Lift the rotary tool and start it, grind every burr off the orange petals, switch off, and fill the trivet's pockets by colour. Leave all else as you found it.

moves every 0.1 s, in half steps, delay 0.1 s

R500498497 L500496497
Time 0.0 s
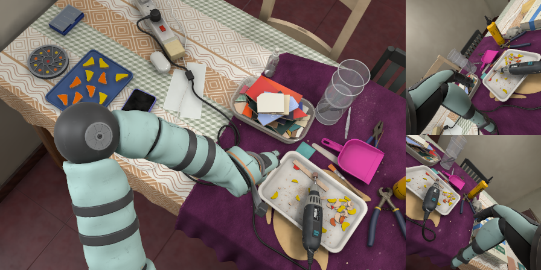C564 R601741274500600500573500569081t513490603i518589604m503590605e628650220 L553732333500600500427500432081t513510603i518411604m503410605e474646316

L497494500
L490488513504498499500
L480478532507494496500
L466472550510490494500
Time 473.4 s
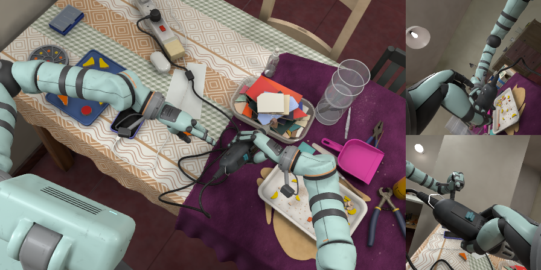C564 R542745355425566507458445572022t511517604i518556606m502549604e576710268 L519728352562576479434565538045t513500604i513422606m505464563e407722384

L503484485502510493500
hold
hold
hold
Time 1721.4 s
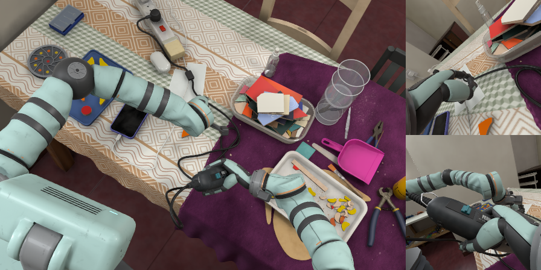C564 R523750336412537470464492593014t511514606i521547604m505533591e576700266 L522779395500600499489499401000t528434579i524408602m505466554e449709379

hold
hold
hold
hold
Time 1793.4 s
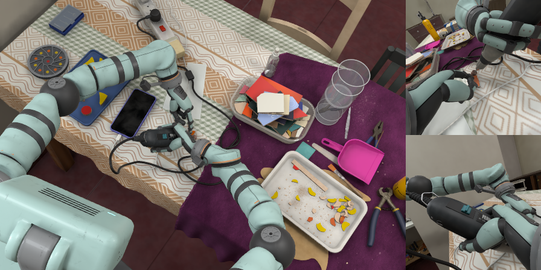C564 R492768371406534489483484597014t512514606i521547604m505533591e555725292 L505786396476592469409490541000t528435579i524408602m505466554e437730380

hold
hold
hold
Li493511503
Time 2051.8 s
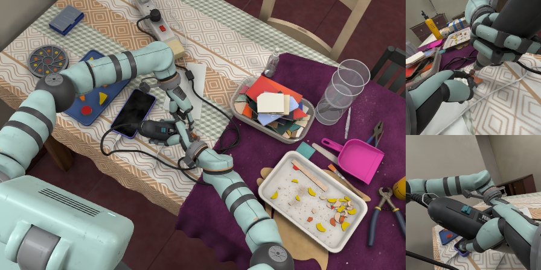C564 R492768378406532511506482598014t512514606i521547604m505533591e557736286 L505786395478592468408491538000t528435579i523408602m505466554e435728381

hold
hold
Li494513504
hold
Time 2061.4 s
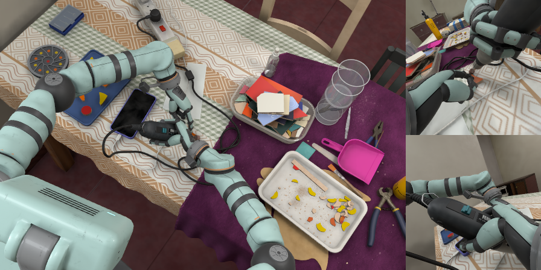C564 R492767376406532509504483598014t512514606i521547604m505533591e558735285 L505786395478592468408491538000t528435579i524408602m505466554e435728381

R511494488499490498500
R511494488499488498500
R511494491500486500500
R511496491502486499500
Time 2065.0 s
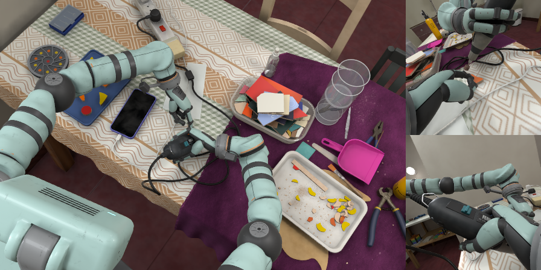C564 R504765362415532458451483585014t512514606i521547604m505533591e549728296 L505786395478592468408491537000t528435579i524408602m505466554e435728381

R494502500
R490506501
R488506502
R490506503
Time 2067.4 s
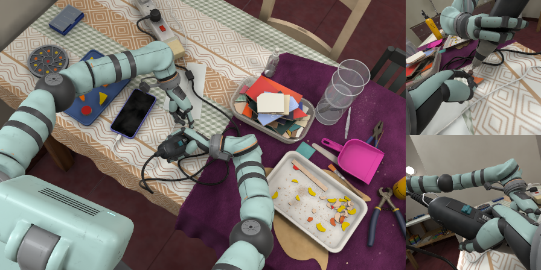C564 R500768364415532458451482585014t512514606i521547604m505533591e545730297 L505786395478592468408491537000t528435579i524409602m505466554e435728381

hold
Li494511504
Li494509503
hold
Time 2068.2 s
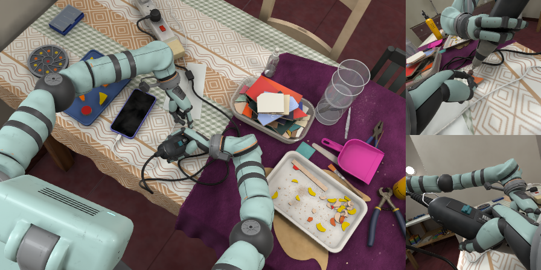C564 R500768364415532458451482585014t512514606i521547604m505533591e545730297 L505786395478592468408491537000t528435579i524409602m505466554e435728381

hold
R500496500
hold
Li495508502
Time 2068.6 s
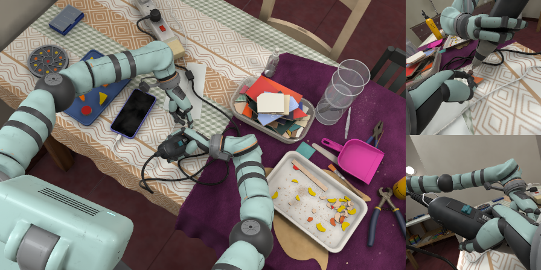C564 R500768364415532458451482585014t512514606i521547604m505533591e545731297 L505786395478592468408491537000t528435579i524409602m505466554e435728381

R500494500
R498494501 Li495507502
hold
R497496500
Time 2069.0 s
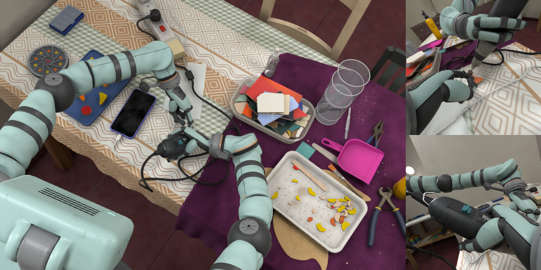C564 R500767365415532458451482585014t513514606i521547604m505532591e544731298 L505786395478592468408491537000t528435579i524408602m505466554e435728381

hold
hold
hold
hold
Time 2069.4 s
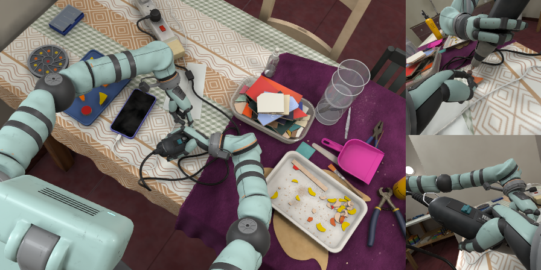C564 R500768365415532458451482586014t513514606i521547604m505532590e544731298 L505786395478592468408491537000t528435579i524408602m505466554e435728381

hold
hold
hold
Li494507503
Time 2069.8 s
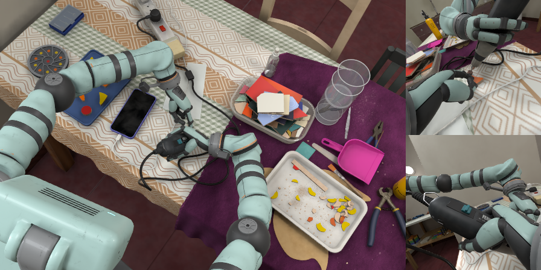C564 R500768365415532458451482586014t513514606i521547604m505532591e544731298 L505786395478592468408491537000t528435579i524408602m505466554e435728381

hold
hold
R500494497 Li494506502
hold
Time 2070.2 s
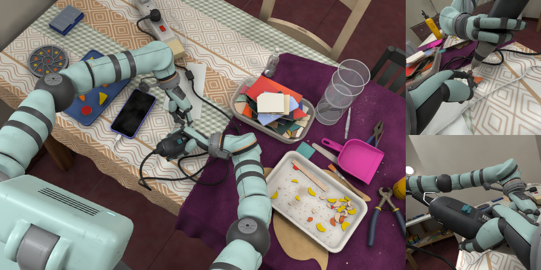C564 R500768365415532458451482586014t513514606i521547604m505532590e544731298 L505786395478592468408491537000t528435579i524407602m505466554e435728381

hold
hold
hold
hold
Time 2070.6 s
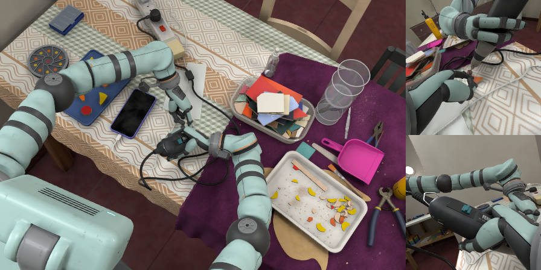C564 R500767365415532458451482586014t513514606i521547604m505532590e544731298 L505786395478592468408491538000t528435579i524407602m505466554e435728381

hold
hold
Li494507502
hold
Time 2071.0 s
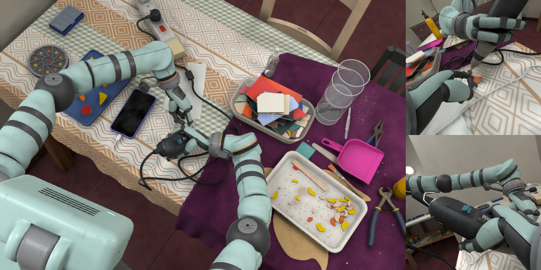C564 R500767365415532458451482586014t513514606i521547604m505532590e544731298 L505786395478592468408491538000t528435579i524406602m505466554e435728381

hold
Li494509502
hold
Li494510502
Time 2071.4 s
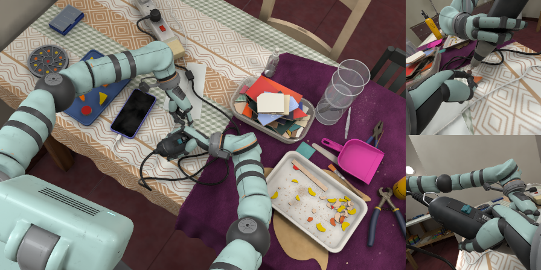C564 R500767365415532458451482585014t513514606i521547604m505532591e544731298 L505786395478592468408491538000t528435579i524406601m505466554e435728381

hold
hold
R499496498 Li494512503
hold
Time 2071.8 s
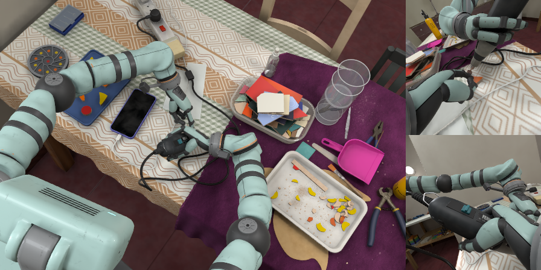C564 R500767365415532458451482585014t513514606i521547604m505532591e544731298 L505786395477592468408490538000t528435579i524407601m505466554e435728381

R497496500
R497496500 Li494511504
hold
R499496498 Li494511504
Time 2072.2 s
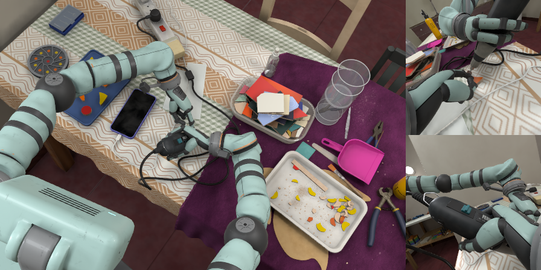C564 R500768366415532458451482585014t513514606i521547604m505532590e543731299 L505786395477592468408490537000t528435579i524408601m505466554e435728381

hold
hold
Li494510504
hold
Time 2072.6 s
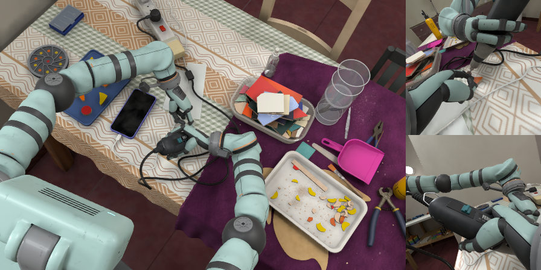C564 R500768366415532458451482585014t513514606i521547604m505532590e542731299 L505786395478592468408491537000t528435579i524408602m505466554e435728381

hold
Li494511503
hold
hold
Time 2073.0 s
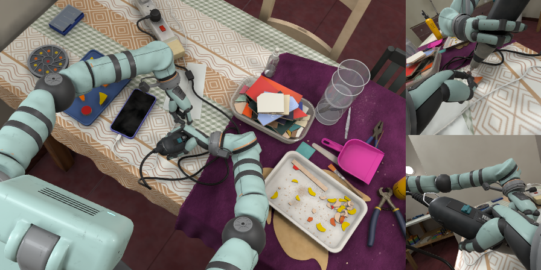C564 R500768366415532458451482585014t513514606i521547604m505532590e542731299 L505786395478592468408491537000t528435579i524408603m505466554e435728381

hold
hold
Li494510502
hold
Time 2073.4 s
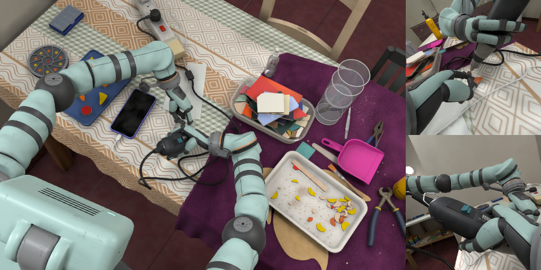C564 R500768366415532458451482585014t513514606i521547604m505532590e542731299 L505786395478592468408491537000t528435579i524408603m505466554e435728381

Li494508502
Li494509502
hold
hold
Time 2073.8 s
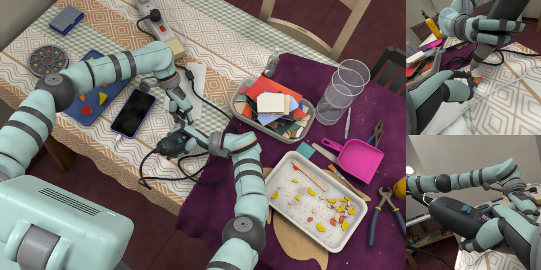C564 R500768366415532458451482585014t513514606i521547604m505532590e542731299 L505786395478592468408491537000t528435579i524408602m505466554e435728381

hold
hold
hold
Li494510503
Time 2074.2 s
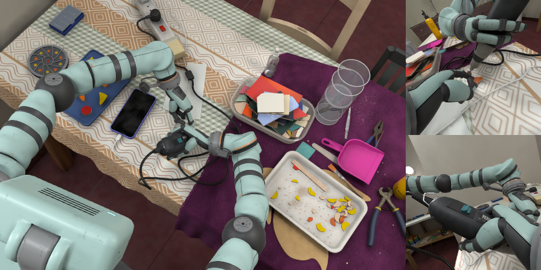C564 R500768366415532458451482585014t513514606i521547604m505532590e542731299 L505786395478592468408491537000t528435579i524408602m505466554e435728381

hold
hold
hold
hold
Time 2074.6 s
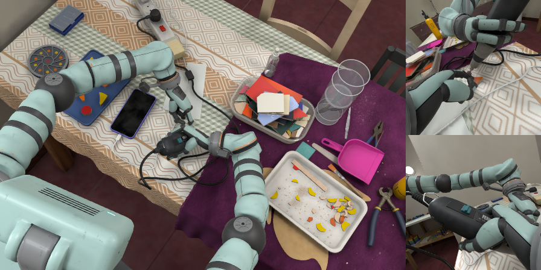C564 R500768366415532458451482585014t513514606i521547604m505532590e542731299 L505786395478592468408491537000t528435579i524408602m505466554e435728381

hold
hold
hold
hold
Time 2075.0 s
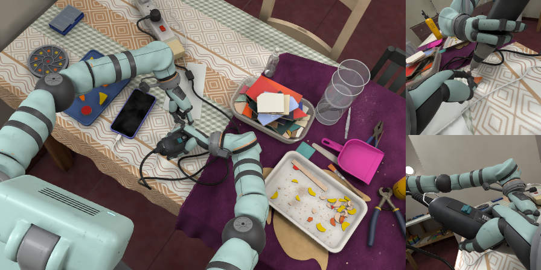C564 R500768366415532458451482585014t513514606i521547604m505532590e542731299 L505786395478592468408491537000t528435579i524408602m505466554e435728381

Li494510504
hold
hold
Li494509503
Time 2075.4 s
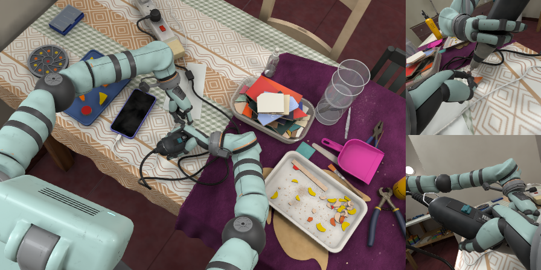C564 R500768366415532458451482585014t513514606i521547604m505532590e542731299 L505786395478592468408491537000t528435579i524408603m505466554e435728381

R503492497
R507488496
R517482486500500500500 Li494508502
R528474474499502498500
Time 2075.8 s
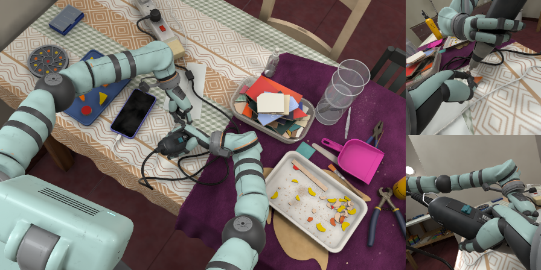C564 R501767366415532458451482585014t512514606i521547604m505532591e545730298 L505786395478592468408491538000t528435579i524408603m505466554e435728381

R541464452497506497500
R549458435497510497500 L496512495i494508502
R553454423496510495500 L496502495i494509502
R555452422496510495500 L496492495
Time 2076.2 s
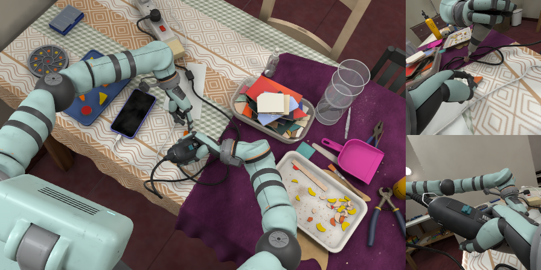C564 R510760355413533462456485588014t512514606i521547604m505533591e565720283 L505786395477592468408490538000t528435579i524407602m505466554e435728381

R553452423496510495500 L496480495506492508500i495509502
R546456427496510495500 L498472494508480506500i497507502
R533466443496506495500 L502474490511464504500i502498500
R522474461497504497500 L505484488515452503500i505493498
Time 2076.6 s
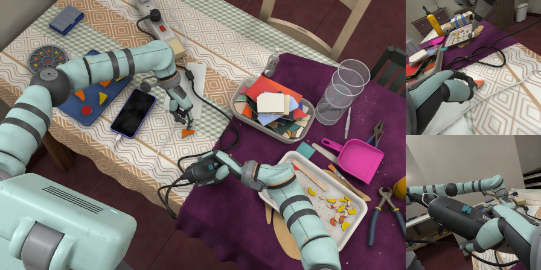C564 R519752341412535468462488592014t512514606i521547604m505533591e576712268 L505783395476592469406486531000t528435579i519416604m505466554e431725383

R512486480 L508492488515446503500i505492498
L509494489514444501500
L509496489515442503500
L508494488515442503500
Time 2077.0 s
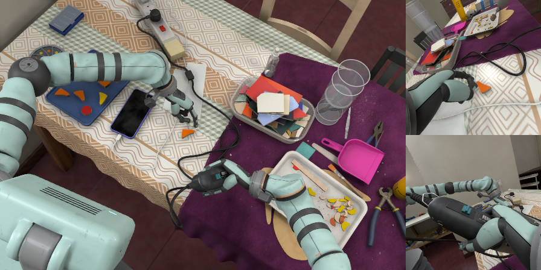C564 R522749336411535469464490593014t512514606i521547604m505533591e578709262 L507781393487595473403482485000t528435579i524408602m505466554e421716385

L510492487514444501500
L510494487515444503500
L510494487515444503500
L511494488515442503500e537486497
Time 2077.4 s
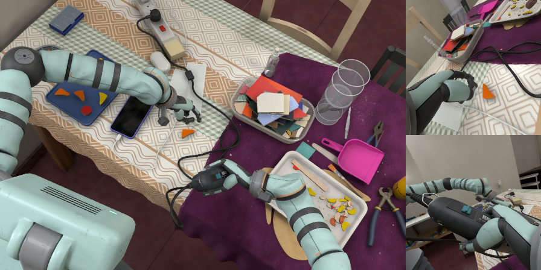C564 R522749336411535469464490593014t512514606i521547604m505533591e578709262 L510780390495598481418485444000t528435579i524408602m505466554e423709386

L511494488517442501500e546490495
L512494487517442501500
R499494498 L512492487515442503500
L510494487515444503500
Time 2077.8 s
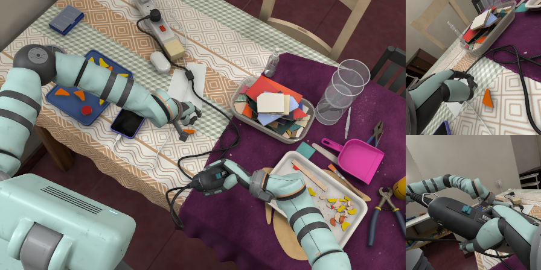C564 R522749336411535469464490593014t512514606i521547604m505533591e578709262 L512780388500599490445491417000t528435579i524408602m505466554e430707385

L508494488513454502500
L506494492510466502500
L502496496506482500500
hold
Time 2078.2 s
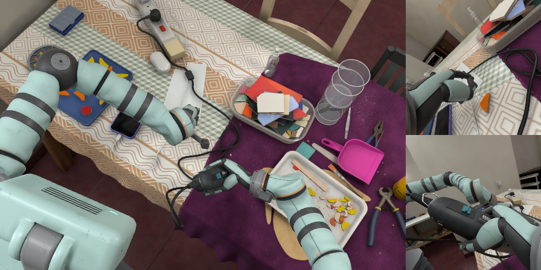C564 R523749336411535469464490593014t512514606i521547604m505533591e578709262 L515779387500600499477499403000t528435579i524408602m505466554e441707382

hold
L497498497
hold
hold
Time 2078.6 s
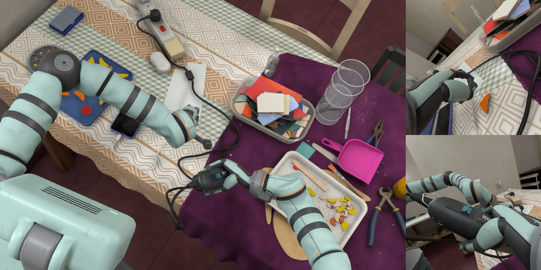C564 R522749336411535469464490593014t512514606i521547604m505533591e578709262 L515779387500600500479500402000t528435579i524408602m505466554e442706381

L505498509500496500500
L514498520498494501500
L526498531500492500500
L532498541500488500500
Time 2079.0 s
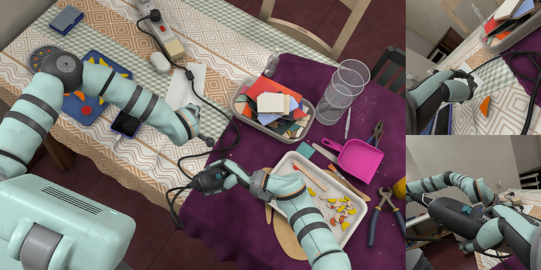C564 R522749336411535469464490593014t512514606i521547604m505533591e578709262 L517779390499600500482499402000t528435579i524408602m505466554e445708380

L528498536500490500500
L518496524502494499500
L508496512500496497500
hold
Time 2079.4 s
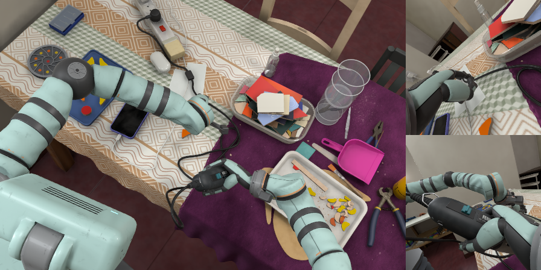C564 R523750336411535469464490593014t512514606i521547604m505533591e578709262 L523780397499600499488499401000t528435579i524408602m505466554e449709379

hold
hold
hold
hold
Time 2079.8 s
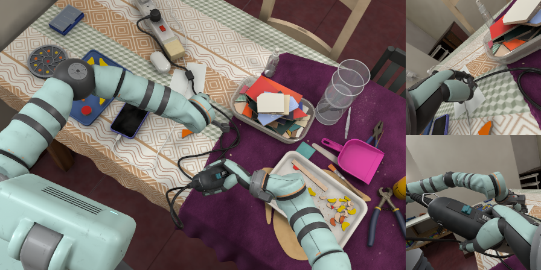C564 R522749336411535469464490593014t512514606i521547604m505533591e578709262 L523780397500600499489499401000t528435579i524408602m505466554e449710379

hold
hold
hold
hold
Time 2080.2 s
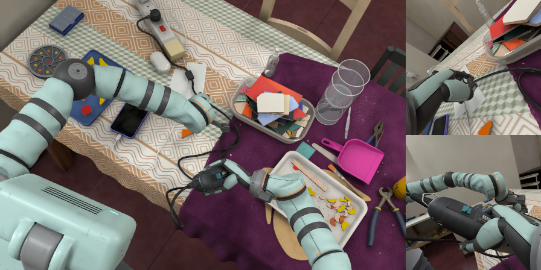C564 R522749336411535469464490593014t512514606i521547604m505533591e578709262 L523780397500600499489499401000t528435579i524408602m505466554e449710379

hold
hold
hold
hold
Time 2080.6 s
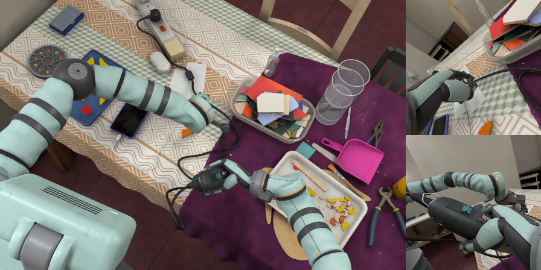C564 R522749336411535469464490593014t512514606i521547604m505533591e578709262 L523780397500600499489499401000t528435579i524408602m505466554e449710379

hold
hold
hold
hold
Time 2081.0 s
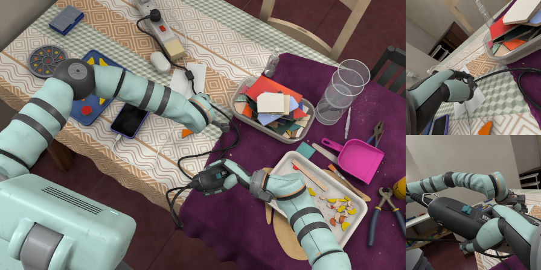C564 R522749336411535469464490593014t512514606i521547604m505533591e578709262 L523780397500600499489499401000t528435579i524408602m505466554e449710379

hold
hold
hold
hold
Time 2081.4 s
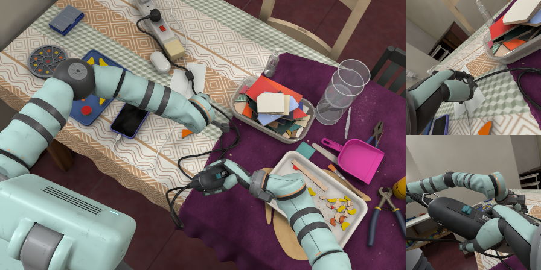C564 R522749336411535469464490593014t512514606i521547604m505533591e578709262 L523780397500600499489499401000t528435579i524408602m505466554e449710379

hold
hold
Lt500504506i499500500m500500501
Lt498520518i495501501m500500503
